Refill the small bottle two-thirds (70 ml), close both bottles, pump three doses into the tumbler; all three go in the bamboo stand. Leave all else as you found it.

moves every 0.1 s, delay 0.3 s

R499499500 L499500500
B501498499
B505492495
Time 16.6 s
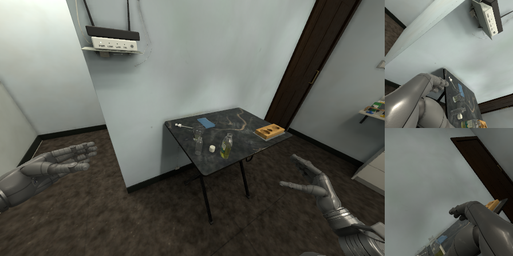C532 R597583325428507569561459568096t515488623i521606624m504606625r487607622l472604602e603598201 L439564312587501550549476416096t515512623i521394624m504394625r487393622l472396602e420624225 E470524

B509483490
B514474486
B519467482
B523460477
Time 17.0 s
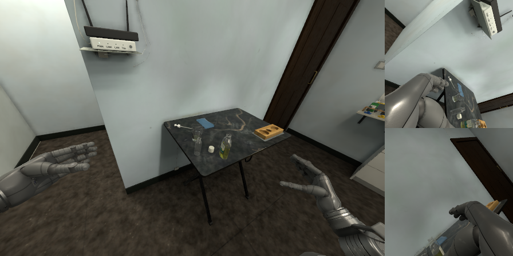C532 R597583326428507569561459568096t515488623i521606624m504606625r487607622l472604602e603598201 L440564312587501550549476416096t515512623i521394624m504394625r487393622l472396602e420624224 E470524

B525453473
B527448471
B530444469
B532441467
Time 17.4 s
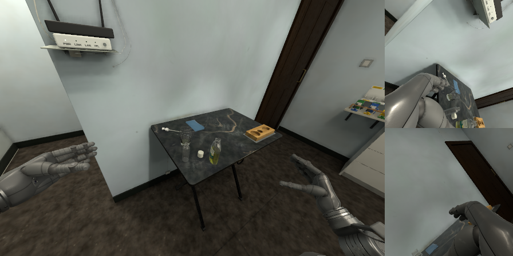C532 R597583326428507569561459568096t515488623i521606624m504606625r487607622l472604602e602598200 L440564312587501550549476416096t515512623i521394624m504394625r487393622l472396602e419624222 E470524

B533438465
B533438464
B533439465
B532440466
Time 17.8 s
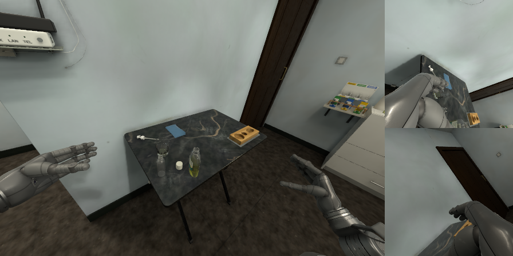C532 R597583325428507569561459568096t515488623i521606624m504606625r487607622l472604602e601598199 L440564312587501550549476416096t515512623i521394624m504394625r487393622l472396602e418624220 E470524

B531441467
B528446470
B526452473
B523458476
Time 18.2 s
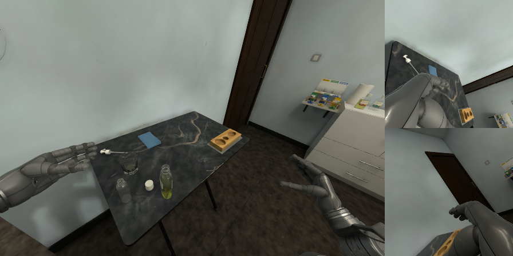C532 R597583325428507569561459568096t515488623i521606624m504606625r487607622l472604602e601598199 L440564312587501550549476416096t515512623i521394624m504394625r487393622l472396602e418624220 E470524

B520465480
B516471484
B512479488
B507488493
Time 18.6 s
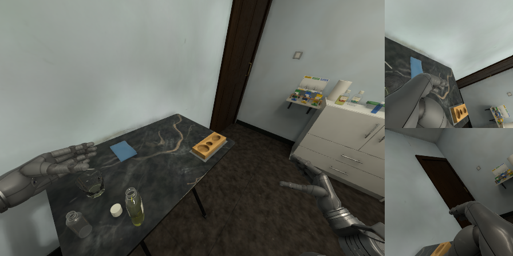C532 R596583325428507569561459568096t515488623i521606624m504606625r487607622l472604602e601598199 L439564312587501550549476416096t515512623i521394624m504394625r487393622l472396602e418624221 E470524

hold
hold
hold
hold
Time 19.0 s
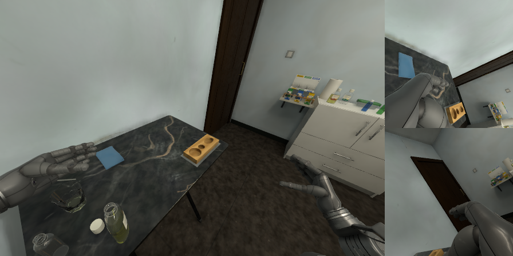C532 R596583325428507569561460568096t515488623i521606624m504606625r487607622l472604602e602598199 L439564311587501550549476416096t515512623i521394624m504394625r487393622l472396602e419624223 E470524

hold
hold
hold
hold
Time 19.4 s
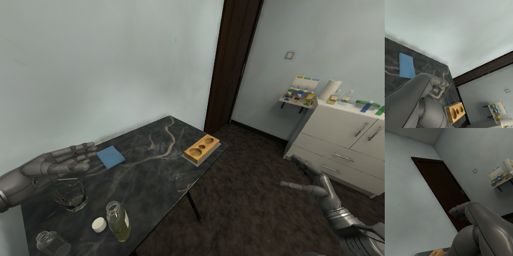C532 R597583325428507569561459568096t515488623i521606624m504606625r487607622l472604602e603598201 L440564312587501550549476416096t515512623i521394624m504394625r487393622l472396602e420624225 E470524

E504502
E524511
E554525
E583538
E596543
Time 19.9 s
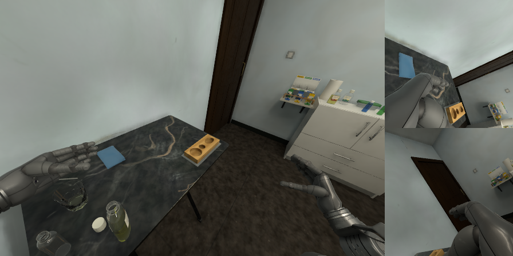C532 R597583325429507570562459567096t515488623i521606624m504606625r487607622l472604602e602598200 L440564312587501549548476416096t515512623i521394624m504394625r487393622l472396602e420624225 E470524

E586539
E557525
hold
hold
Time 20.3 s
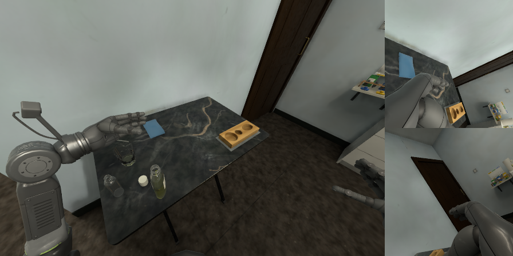C542 R624580291454507589580459544096t515488623i521606624m504606625r487607622l472604602e588595171 L471560329598501519519476405096t515512623i521394624m504394625r487393622l472396602e423620253 E489533

hold
hold
hold
hold
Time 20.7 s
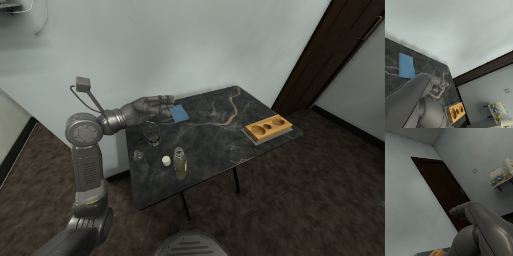C546 R631578274468507594585459532096t515488623i521606624m504606625r487607622l472604602e579594160 L485559334600501505505476403096t515512623i521394624m504394625r487393622l472396602e428619265 E497536

R493503512502498503500 L494503500501504505500
R487506524504497506500 L489506500501508510500
R479509538506495509500 L482509500502513515500
R474511544507494511500 L479511499503515518500
R469511547506492512500 L477512498504517520500
R467509546505492512500 L477513498504517521500
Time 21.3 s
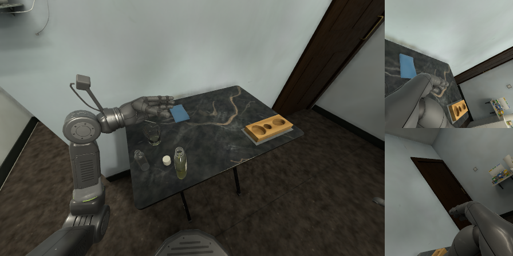C546 R629580278465503594586462533096t515488623i521606624m504606625r487607622l472604602e581596162 L484560333600507500501477403096t515512623i521394624m504394625r487393622l472396602e424617267 E497537

R464507543503491510500 L478512498504517521500
R462506542502491509500 L478513497504518522500
R460505539500490508500 L478513496506518522500
R458504537499489507500 L478513496507518521500
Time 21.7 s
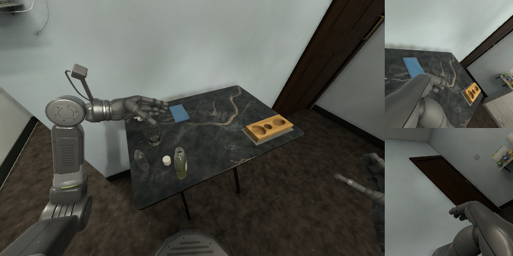C546 R618583295457489590588472538096t515488623i521606624m504606625r487607622l472604602e585607173 L476566332592533480486480403096t515512623i521394624m504394625r487393622l472396602e413608271 E497537

R456503534499489506500 L478513496509518520500e480475505
R454501532498488505500 L479514495510518520500e473471500
R452500529498488504500 L478514494511517520500e472472497
R451500525497487503500 L479514494512517519500e479478497
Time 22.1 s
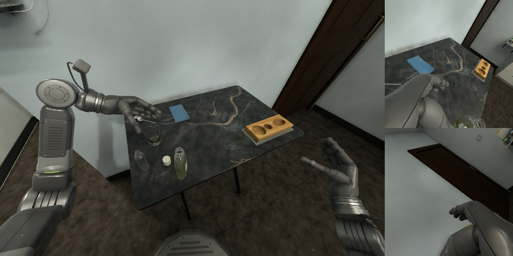C546 R602585310447482583585482550096t515488623i521606624m504606625r487607622l472604602e591614184 L466572329572559463468480407096t515512623i521394624m504394625r487393622l472396602e405598275 E497537

R449501522496487501500 L479514494513518519500e480480494
R448501519496486500500 L479515493514519518500e481483492
R448501515496486499500 L478515493515518517500e483489489
R448502512495486498500 L478516492516518516500
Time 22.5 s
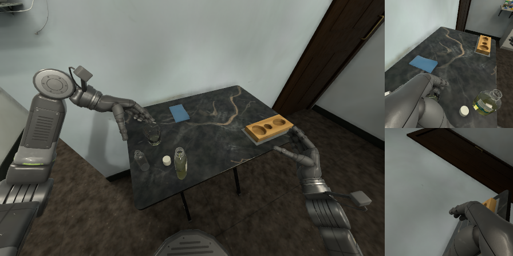C546 R583586322436480574577488563096t515488623i521606624m504606625r487607622l472604602e597617196 L457579327543580459452483414096t515512623i521394624m504394625r487393622l472396602e396588275 E497537

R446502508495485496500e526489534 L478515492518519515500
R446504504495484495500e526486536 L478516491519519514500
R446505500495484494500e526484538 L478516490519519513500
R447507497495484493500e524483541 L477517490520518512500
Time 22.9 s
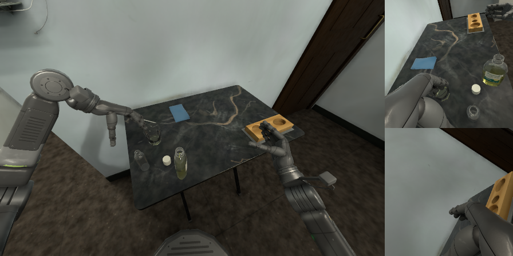C546 R562587328423484561563492577096t515488623i521606624m504606625r487607622l472604602e605616208 L447586325513595470435486425096t515512623i521394624m504394625r487393622l472396602e389583271 E497537

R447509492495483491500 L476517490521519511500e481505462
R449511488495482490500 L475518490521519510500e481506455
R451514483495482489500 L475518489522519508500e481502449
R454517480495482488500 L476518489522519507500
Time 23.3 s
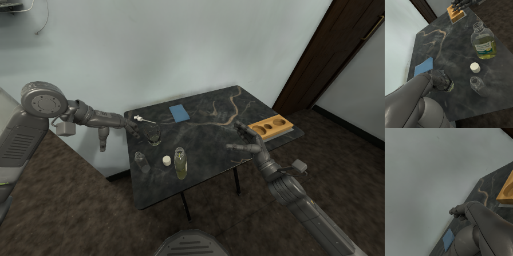C546 R540589329411494544545494589096t515488623i521606624m504606625r487607622l472604602e614611223 L437593323491600496420490441096t515512623i521394624m504394625r487393622l472396602e382584261 E497537

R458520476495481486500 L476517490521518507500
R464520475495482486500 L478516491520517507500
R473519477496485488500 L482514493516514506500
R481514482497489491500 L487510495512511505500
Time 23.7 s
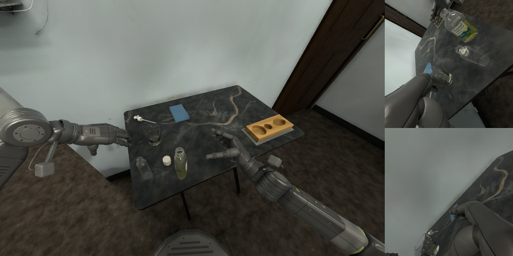C546 R520596322403509522521496598096t515488623i521606624m504606625r487607622l472604602e621603239 L427600320483594529408495461096t515512623i521394624m504394625r487393622l472396602e374584241 E497537

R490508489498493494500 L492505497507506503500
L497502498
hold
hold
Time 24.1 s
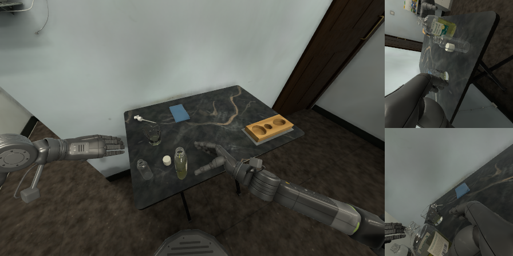C546 R508604313403525501501500600096t515488623i521606624m504606625r487607622l472604602e624595252 L420605319484583553402495479096t515512623i521394624m504394625r487393622l472396602e370581225 E497537

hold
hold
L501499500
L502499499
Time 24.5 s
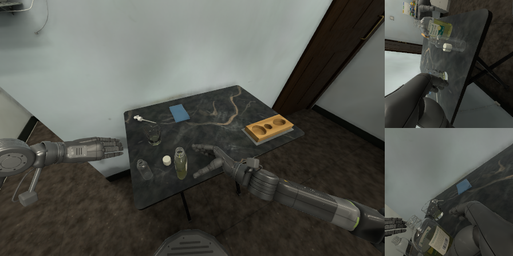C546 R507605312404528498498500600096t515488623i521606624m504606625r487607622l472604602e624593254 L419606318484582555402494480096t515512623i521394624m504394625r487393622l472396602e371582223 E497537

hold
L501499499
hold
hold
